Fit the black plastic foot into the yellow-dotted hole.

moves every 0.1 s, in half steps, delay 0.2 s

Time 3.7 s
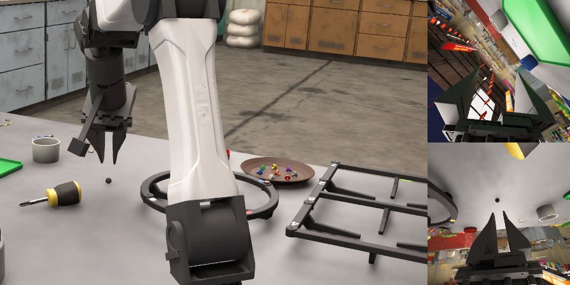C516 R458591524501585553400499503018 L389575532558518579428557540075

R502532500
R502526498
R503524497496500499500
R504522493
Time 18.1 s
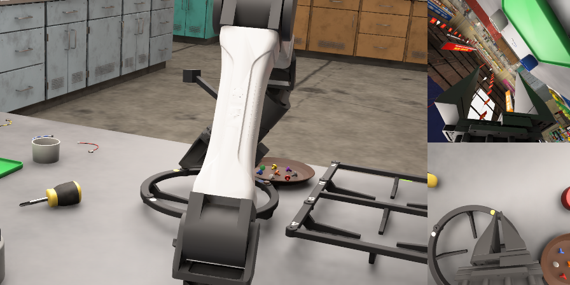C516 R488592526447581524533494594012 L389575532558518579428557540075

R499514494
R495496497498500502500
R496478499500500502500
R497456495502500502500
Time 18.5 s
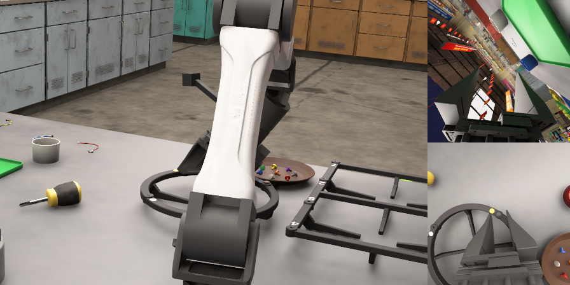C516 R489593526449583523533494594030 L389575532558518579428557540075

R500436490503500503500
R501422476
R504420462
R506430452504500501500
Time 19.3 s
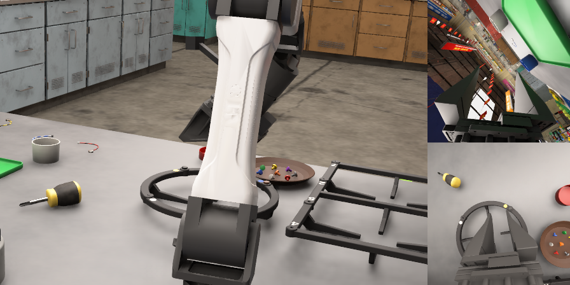C516 R490576516447582524533494594030 L389575532558518579428557540075

hold
hold
hold
hold
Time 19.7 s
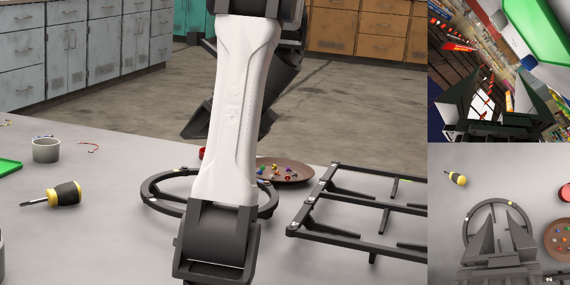C516 R490575514447582524533494594030 L389575532558518579428557540075

hold
hold
hold
hold
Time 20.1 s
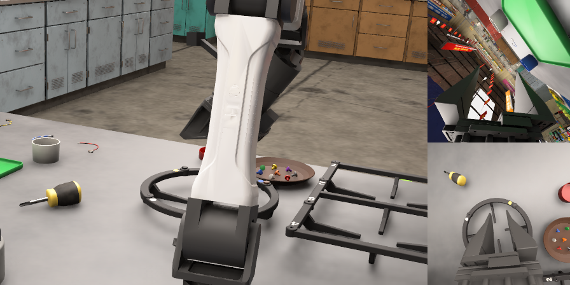C516 R490575514447582524533494594030 L389575532558518579428557540075

hold
hold
hold
hold
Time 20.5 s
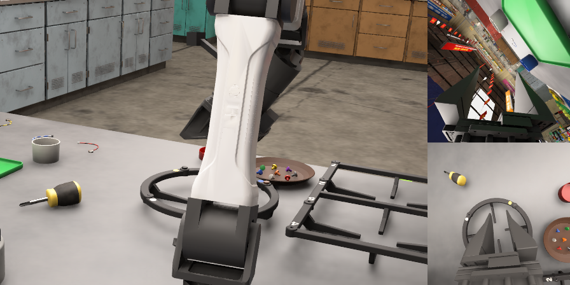C516 R490575514447582524533494594030 L389575532558518579428557540075

done
